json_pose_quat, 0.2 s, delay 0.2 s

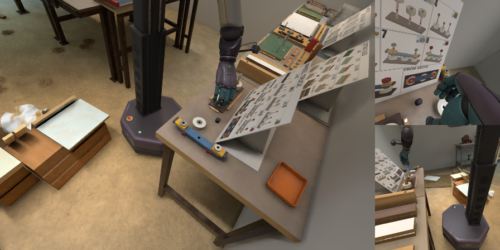R 526 -49 937, 0 -1 -100, 82 -58 1, 44, tips 15 17 124, 21 76 125, 5 76 125, -12 77 121, -27 79 110. Base. Camera 794 -558 1412, -39 49 -78, 62 76 17
{"arm": {"position": [0.526, -0.049, 0.937], "rotation": [0.004, 0.888, 0.461, -0.001], "gripper": 0.044, "thumb": [0.015, 0.017, 0.124], "index": [0.021, 0.076, 0.125], "middle": [0.005, 0.076, 0.125], "ring": [-0.012, 0.077, 0.121], "little": [-0.027, 0.079, 0.110]}, "base": [0.000, 0.000, 0.000]}

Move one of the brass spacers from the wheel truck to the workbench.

{"arm": {"position": [0.483, 0.057, 0.945], "rotation": [0.000, 0.815, 0.579, 0.001], "ring": [-0.012, 0.076, 0.121]}}
